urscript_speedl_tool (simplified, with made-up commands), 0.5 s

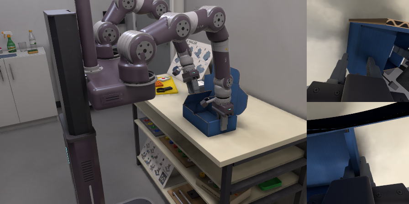R 290 599 1084, 4 100 2, 38 0 -92, 13. L 196 525 1310, 21 90 -38, 33 -43 -84, 44. Base. Camera 635, -2 39 92, 100 4 0

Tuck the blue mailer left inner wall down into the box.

right: speedl(in_tool([0.000, 0.000, 0.000, 0.00, 0.00, 0.00]), a=5)
right: rq_move(230)
left: speedl(in_tool([-0.003, 0.018, 0.076, 0.34, 0.00, 0.01]), a=5)
left: rq_move(136)
set_base([0.000, 0.000, 0.000])
